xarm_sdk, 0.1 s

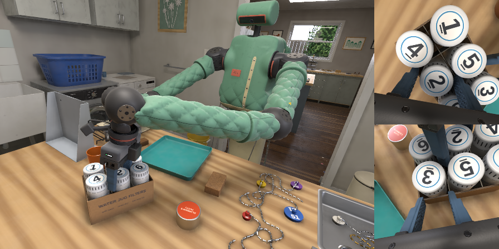R 974 31 87, 17 57 -81, 96 -28 0, 42. L 1051 105 99, 7 -13 -99, -89 -47 0, 62. Camera 1265 503 440, -72 -59 -38, -65 76 6
right.set_servo_cartesian([973.5, 31.5, 86.7, 180.0, -36.1, 73.6])
right.set_gripper_position(326)
left.set_servo_cartesian([1050.8, 105.4, 98.6, -179.9, -8.4, -62.3])
left.set_gripper_position(482)

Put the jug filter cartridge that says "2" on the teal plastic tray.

right.set_servo_cartesian([973.7, 32.4, 83.0, 180.3, -35.8, 73.3])
right.set_gripper_position(327)
left.set_servo_cartesian([1051.2, 105.3, 98.8, -179.9, -8.4, -62.3])
left.set_gripper_position(296)
